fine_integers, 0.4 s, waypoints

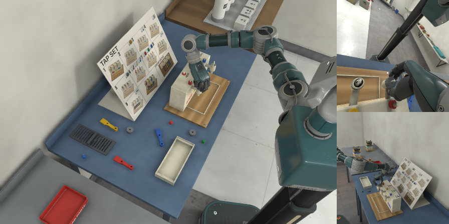R 351 -464 979, -1 0 -100, -65 76 0, 25, tips 15 27 124, 24 67 125, 6 67 125, -9 40 64, -21 39 58. Base. Camera 469 510 2042, 1 -60 -80, -99 -11 7
35107,-46366,97900,10946,-29384,24,2529,1512,2688,12388,2426,6713,12518,591,6722,12529,-948,4021,6448,-2099,3925,5769,0,0,0

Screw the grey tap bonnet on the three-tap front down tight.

35058,-46347,97747,434,-31385,-37,920,2007,6594,10679,2079,4753,11848,535,4679,11638,-943,4001,6048,-2067,3925,5415,66,-56,-3
